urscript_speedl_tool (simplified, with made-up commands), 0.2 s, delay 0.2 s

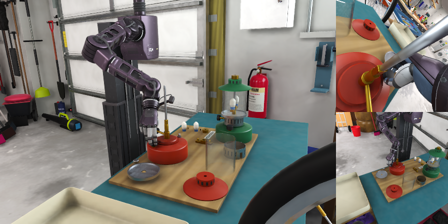R -67 367 897, 0 100 0, -9 0 -100, 20, tips 12 22 104, 20 55 106, 5 55 105, -8 34 48, -18 35 43. Base. Camera 1281, -1 28 96, 100 4 0

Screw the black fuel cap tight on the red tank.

speedl(in_tool([0.000, 0.003, 0.000, 0.02, 0.03, 0.02]), a=5)
rq_move(238)
set_thumb([0.000, 0.000, 0.000])
set_index([0.000, 0.000, 0.000])
set_middle([0.000, 0.000, 0.000])
set_ring([-0.004, 0.009, -0.003])
set_little([0.000, 0.000, 0.000])
set_base([0.000, 0.000, 0.00])
